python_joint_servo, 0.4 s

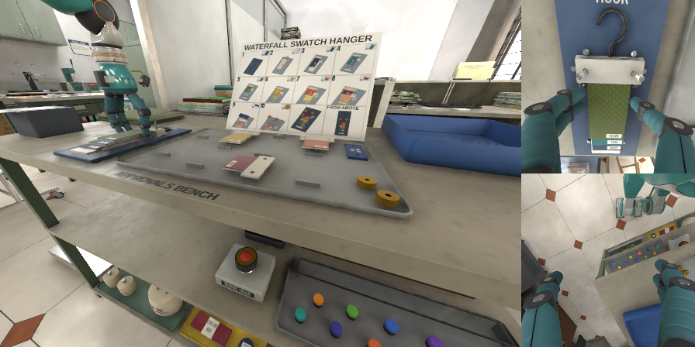R joints 116 94 -39 137 134 -107 -8, 286 -240 256, 0 -1 -100, 0 100 -1, 126, tips 0 -75 146, 12 74 147, -12 74 147. L joints 96 132 -100 103 -69 62 -84, 282 620 33, 0 -1 -100, 34 -94 1, 62, tips 0 40 145, 12 -39 147, -12 -39 147. Torso joints 367. Base. Camera 161 61 138, 66 60 -45, 67 -74 0
right.servo_j([2.028, 1.638, -0.679, 2.395, 2.341, -1.870, -0.141])
right.gripper.move(0.126)
right.move_thumb(0.000, -0.075, 0.146)
right.move_index(0.012, 0.074, 0.147)
right.move_middle(-0.012, 0.074, 0.147)
left.servo_j([1.667, 2.307, -1.744, 1.803, -1.212, 1.085, -1.466])
left.gripper.move(0.062)
left.move_thumb(0.000, 0.040, 0.145)
left.move_index(0.012, -0.039, 0.147)
left.move_middle(-0.012, -0.039, 0.147)
torso.move(0.367)
base.move(0.000, 0.000, 0.000)

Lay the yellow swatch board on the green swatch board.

right.servo_j([2.026, 1.637, -0.680, 2.394, 2.339, -1.870, -0.143])
left.servo_j([1.702, 2.332, -1.618, 1.830, -1.217, 1.230, -1.403])
left.gripper.move(0.067)
left.move_thumb(0.000, 0.043, 0.145)
left.move_index(0.012, -0.042, 0.147)
left.move_middle(-0.012, -0.042, 0.147)
